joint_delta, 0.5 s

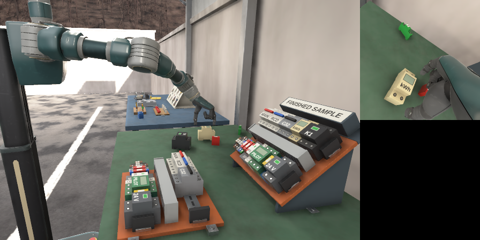R joints 84 26 -107 71 52 -58 82, 704 -124 93, -1 0 -100, 95 -32 -1, 52, tips 15 1 125, 15 92 126, 6 44 74, -10 41 66, -22 40 59. Torso joints 804. Base. Camera 209 -1037 390, 36 90 -27, 93 -37 0

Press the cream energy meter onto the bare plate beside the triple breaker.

R490460510434510508478501t500499500i500500500m500500500r500500499l500500500 B500500500
